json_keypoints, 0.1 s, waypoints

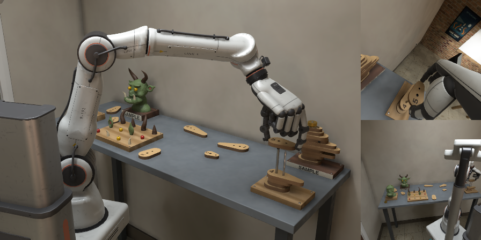R 274 -586 1042, 6 -2 -100, -40 -92 0, 56, tips 21 13 177, 21 117 178, 9 64 91, -15 60 82, -31 58 74. Base. Camera -864 -646 1513, 89 30 -35, 31 -95 -1
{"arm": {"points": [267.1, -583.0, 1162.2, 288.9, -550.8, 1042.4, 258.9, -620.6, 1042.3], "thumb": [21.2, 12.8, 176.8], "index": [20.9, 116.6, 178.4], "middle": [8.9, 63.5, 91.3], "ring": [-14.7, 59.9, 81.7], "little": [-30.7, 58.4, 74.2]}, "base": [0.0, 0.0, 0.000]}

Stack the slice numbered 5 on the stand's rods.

{"arm": {"points": [266.4, -582.8, 1155.7, 285.5, -557.8, 1036.0, 262.4, -613.5, 1035.9], "thumb": [21.5, 19.1, 176.8], "index": [22.2, 111.6, 178.3], "middle": [8.9, 63.1, 91.5], "ring": [-14.5, 59.4, 81.7], "little": [-29.8, 58.0, 74.6]}, "base": [-0.4, -0.2, 0.000]}
